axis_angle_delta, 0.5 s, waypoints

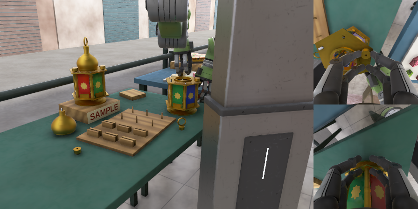R 393 -18 42, -13 35 -93, -93 -36 0, 17, tips 19 -17 147, 18 17 147, -18 17 147, -18 -17 147. L 411 43 163, -8 -10 -99, 83 -56 -1, 18, tips 19 17 147, 18 -17 147, -18 -7 144, -18 8 144. Base. Camera -697 400 422, 92 -19 -34, -20 -98 0

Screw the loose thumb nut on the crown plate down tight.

right position: -0.1 -0.1 -0.7; rotation: -0.96 -0.22 0.15 0.5; thumb: 0.0 0.0 0.0; index: 0.0 0.0 0.0; middle: 0.0 0.6 0.3; ring: 0.0 0.0 0.0
left position: -0.3 0.3 -0.1; rotation: -0.01 -0.02 -1.00 14.2; gripper: 0.2; thumb: 0.0 -0.8 -0.3; index: 0.0 1.2 -0.4; middle: 0.0 0.0 -0.1; ring: 0.0 0.0 -0.1
base: 0.0 0.0 0.0
